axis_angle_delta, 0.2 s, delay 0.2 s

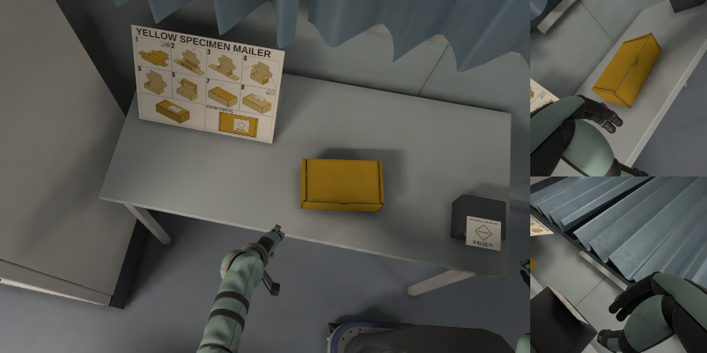R 335 -196 905, 78 31 -55, 50 22 84, 22, tips 13 22 104, 18 56 105, 3 57 105. L 339 447 927, -1 -6 -100, -92 40 -2, 60, tips 12 -3 105, 18 -75 105, 3 -76 105. Base. Camera 110 453 2070, 35 2 -94, 6 -100 0

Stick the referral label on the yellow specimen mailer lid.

right position: 1.4 3.6 -1.8; rotation: 0.69 -0.54 0.48 1.5; thumb: 0.0 0.0 0.0; index: 0.0 0.0 0.0; middle: 0.0 0.0 0.0
left position: 0.0 0.0 0.0; rotation: -0.53 0.85 -0.02 0.1; gripper: 6.0; thumb: 0.0 0.0 0.0; index: 0.0 0.0 0.0; middle: 0.0 0.0 0.0
base: 0.0 0.0 0.0
